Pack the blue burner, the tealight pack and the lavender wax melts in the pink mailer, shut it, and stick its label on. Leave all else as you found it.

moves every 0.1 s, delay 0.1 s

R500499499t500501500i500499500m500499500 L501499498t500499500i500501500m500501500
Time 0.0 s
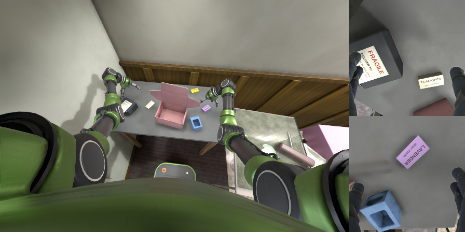C563 R565701375500600502600500494126t500425646i512574647m488574647e566639288 L406696400500600501583500556126t500575645i512426647m488426647e421628309

R502501492502499500500t500509500i500491500m500491500 L503499498501503500500t500491500i500509500m500509500
R505505483504496501500t500512500i500488500m500488500 L506500496501507499500t500488500i500512500m500512500
R506509468507493501500t500511500i500489500m500489500 L511501494502512499500t500489500i500511500m500511500
R503509455511490502500t500501500i500501500m500501500 L515502492503517498500t500489500i500511500m500511500
R494506447513488502500t500509501i500494501m500494501 L518502491504521498500t500489500i500511500m500511500
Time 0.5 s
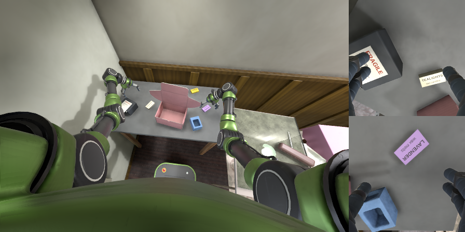C563 R567704366498600509600501501108t500437646i512562647m488562647e565645277 L409697399501600503589498546104t500561646i512440647m488440647e421628308

R482501446513487502500t500503499i500497499m500497499 L519503491505523498500t500489500i500511500m500511500
R472497449512488501500t500503499i500497499m500497499 L519503490505523498500t500489500i500511500m500511500
R466495452511489501500t500500499 L519505491505523498500t500489500i500511500m500511500
R461498455511490501500t500513501i500491501m500491501 L519505491505523499500t500497500i500502500m500502500
R459503458510491501500t500501500i500499500m500499500 L519504491505523499500t500487498i500510499m500510499
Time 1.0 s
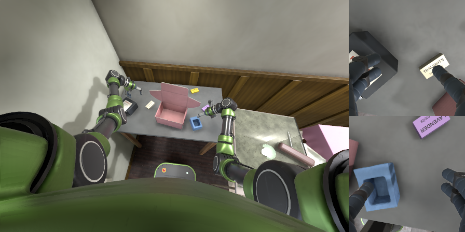C563 R555703346494596526598502518098t500443646i512558647m488558647e558656250 L417699396506599509599493513073t500546646i512455647m488455647e423630308

R463509467509493501500t500497500 L519503490505523499500t500498500i500501500m500501500
R470515477507494500500 L519503490505523499500t500487498i500511499m500511499
R481514488 L520504490505523500500t500502500i500500501m500500501
R491510494 L520504491506523500500i500499500m500499500
R497504498 L520503492506522500500i500497500m500497500
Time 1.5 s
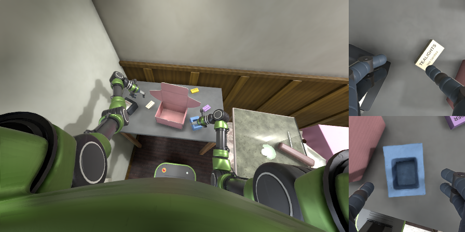C563 R544708337491593535597499526100t500441646i512558647m488558647e555657237 L425701393510598514597493479062t500540645i512460647m488460647e426632307

L520503493506522501500
L521502495506523501500
L521502496507523501500
R501499499 L519501498506520501500
L516501499505516501500
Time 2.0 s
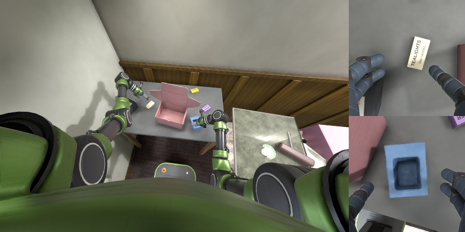C563 R543708337491593534597500526100t500441646i512558647m488558647e555657236 L433702391515597519585498448066t500542645i512459647m488459647e430633307

L511500499503511501500
hold
hold
hold
hold
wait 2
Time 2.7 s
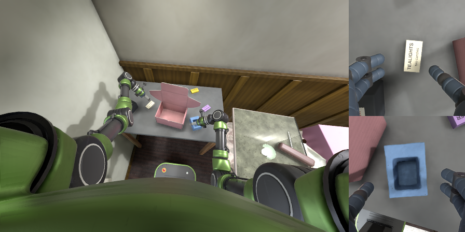C563 R543708337491593534597500526100t500441646i512558647m488558647e555657236 L436702391516597520580500440066t500542645i512459647m488459647e431632307

L501498498
R500499498
hold
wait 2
R500501500
R499509503
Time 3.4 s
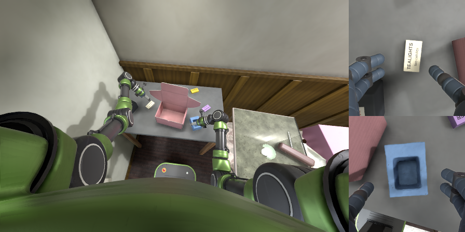C563 R543708337491593534597500526100t500441646i512558647m488558647e555657236 L436702391516597520580500440066t500542645i512459647m488459647e431633307

R498519506
R497527509
R497529510
R498525509
R499519506
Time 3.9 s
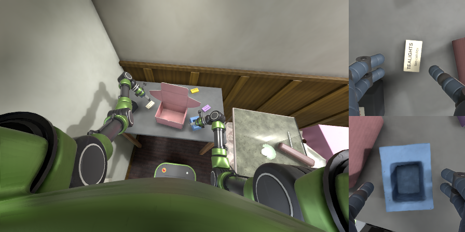C563 R542718341491594534597500526100t500441646i512558647m488558647e555657240 L436702391516597520580500440066t500542645i512459647m488459647e431633307

R499510503
R500504501
hold
hold
hold
Rt500507500i500492500m500492500
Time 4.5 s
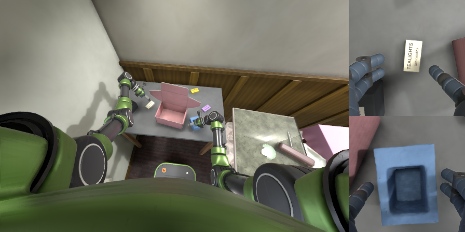C563 R542721342491593534597500526100t500441646i512558647m488558647e555657242 L436702391516597520580500440066t500542645i512459647m488459647e431633307

Rt500511500i500488500m500488500
Rt500511500i500488500m500488500
Rt500511500i500489500m500489500
Rt500502500i500498500m500498500
Rt500507500i500494500m500494500
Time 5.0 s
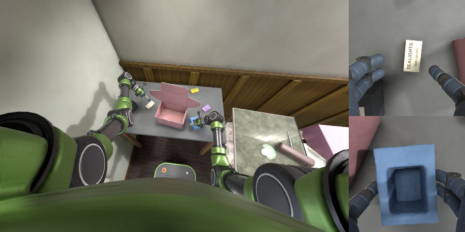C563 R542721342491593534597500526073t500455646i512545647m488545647e555657241 L436702391516597520580500440066t500542645i512459647m488459647e431633307

Rt500514498i500488499m500488499
Rt500519498i500484499m500484499
hold
Rt500520497i500481498m500481498
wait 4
R500488496500501501500
R500476493500503501500
R500460489500507500500
R500448484500511500500
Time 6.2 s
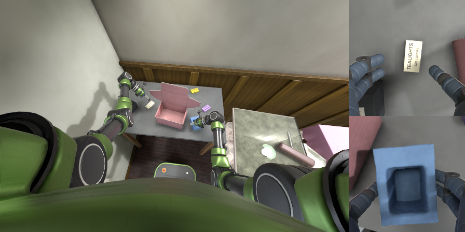C563 R542715340492594534597500523070t500456645i512544647m488543647e555657238 L436702391516597520580500440066t500542645i512459647m488459647e431633306

R499445480499515500500
R498445480499519500500
R497449481500521500500
R496452482500521500500
R496454482501521500500
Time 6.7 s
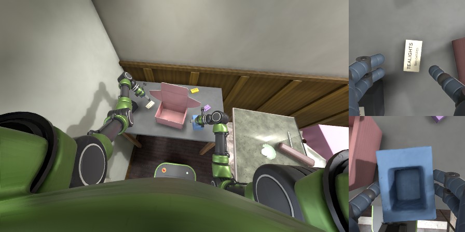C563 R541693332502594534600500496070t500456645i512543647m488543647e554657227 L436702391516597520580500440066t500542645i512459647m488459647e431633307

R496455483501520500500
R497461485501517500500
R497470488501514500500
R499481492
R500490495501504500500
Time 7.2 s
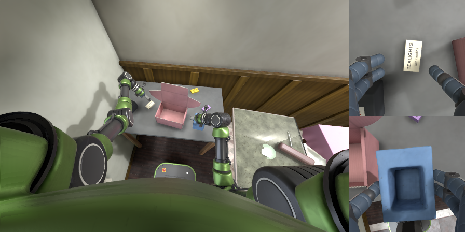C563 R540679327510593534596500473070t500456645i512543647m488543647e555657222 L436702391516597520580500440066t500542645i512459647m488459647e431633307

R500496498
hold
hold
hold
B502504500
B507515500
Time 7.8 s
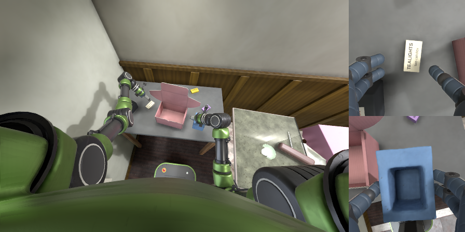C563 R540678327510593535596500472070t500456645i512543647m488543647e554657222 L436702391516597520580500440066t500542645i512459647m488459647e430633307

B513530500
B518541500
L493503502500500499500 B520545500
R495498501 B518541501
B514531501
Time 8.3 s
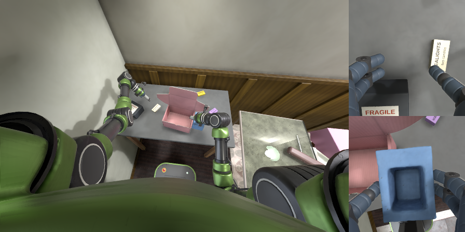C563 R541678327511593534596499472070t500456645i512543647m488543647e557657221 L437703391516597520580499440066t500542645i512459647m488459647e433632306

B507516500
hold
hold
hold
hold
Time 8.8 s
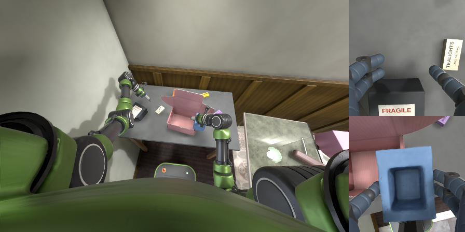C563 R540678327510593535596501472070t500456645i512543647m488543647e553657222 L436701391515597521580501440066t500542645i512459647m488459647e430634307

hold
L495502502
hold
Ri500483498m500483498
hold
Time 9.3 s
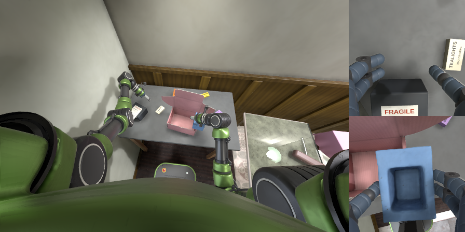C563 R540678327510593534596500472070t500456645i512543647m488543647e555657221 L436702391516597520580500440066t500542645i512459647m488459647e432633306

hold
hold
hold
R490502505 L509502492
R480506511 L520504484
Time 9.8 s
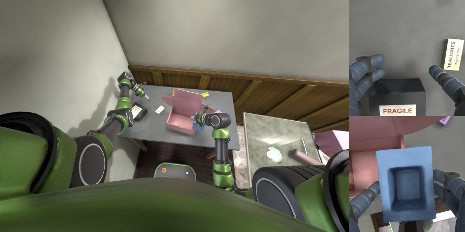C563 R540679327510593534596500472070t500456645i512543647m488543647e555657222 L437702391516597521580500440066t500542645i512459647m488459647e431633306

R468512518 L534509473
R460516524 L543511467500500499500
R454519528 L549515463
R452519528 L548518464
R458517524 L539522472500500500500
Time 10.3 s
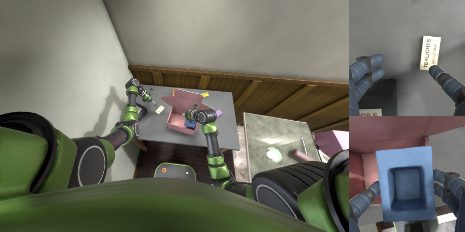C563 R523686338511593534596499472070t500456645i512543647m488543647e554657233 L454708379516597520580499440066t500542645i512459647m488459647e439645292

R467513518 L529522482
R480507510 L516516491
L508508495
hold
hold
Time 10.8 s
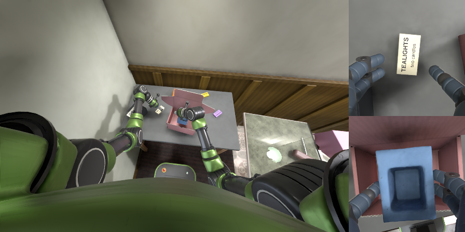C563 R514690343510593534596500472070t500456645i512543647m488543647e552657238 L461714374516597520580499440066t500542645i512459647m488459647e442647287

hold
hold
R501509500 L502509501
R501521501 L504519503
R501537501500501500500 L506528504
R501546502 L506530505
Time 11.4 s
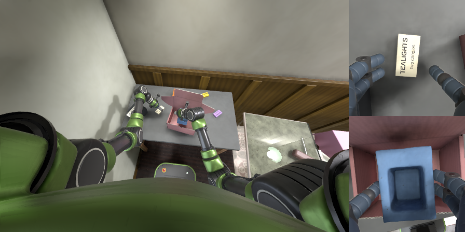C563 R514695343510593534596500472070t500456645i512543647m488543647e553657238 L462718375516597520580499440066t500542645i512459647m488459647e443646290

R502548501 L505525505
R502543501 L504519503
R501531500 L502510501
R500520499
R500509498
